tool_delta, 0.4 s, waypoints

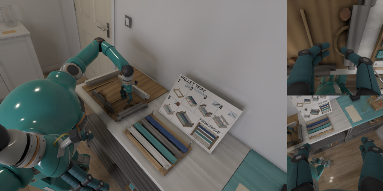R -85 425 221, 61 73 30, 39 6 -92, 126, tips 0 -75 146, 12 74 147, -12 74 147. L -36 793 852, 1 100 1, 60 0 -80, 28, tips 0 23 145, 12 -22 146, -12 -21 146. Base. Camera 1683, 7 66 75, 99 -10 0

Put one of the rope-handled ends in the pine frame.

L501503540500500498499t500500499i500500500m500500500 B500500500
